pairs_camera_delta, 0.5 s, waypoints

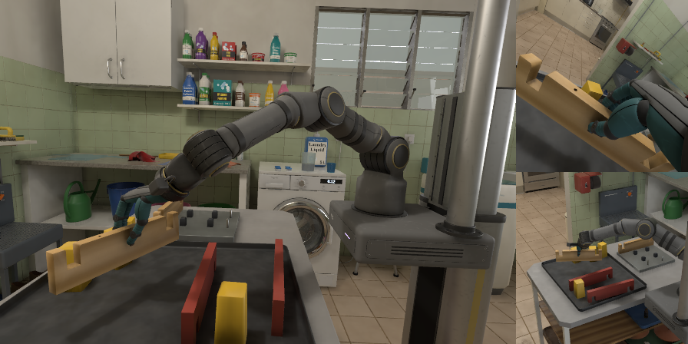R -235 117 504, -30 95 4, -86 -29 43, 14, tips 12 30 105, 18 57 107, 2 56 109. Base. Camera 325, 4 -99 -15

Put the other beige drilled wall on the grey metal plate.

position x=+2 y=-25 z=+9 rotation rx=+0.1 ry=-0.2 rz=-0.1 grip=-14 thumb thumb_x=+0 thumb_y=+10 thumb_z=-3 index index_x=+0 index_y=-4 index_z=-1 middle middle_x=+0 middle_y=-5 middle_z=-1 | base forward=+0 left=+0 turn_left=+0.0
